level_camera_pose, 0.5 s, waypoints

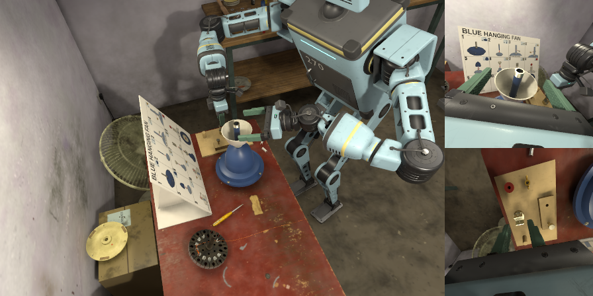R -85 886 971, 0 100 0, 25 0 -97, 36. L 9 718 753, -96 21 17, 18 0 98, 110. Camera 1733, -7 74 67, 100 9 0
R479722493500600500525500403036 L502680438404521517518500598110

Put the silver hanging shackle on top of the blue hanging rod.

R479725493500600500526500403036 L502680438404520517518500598072
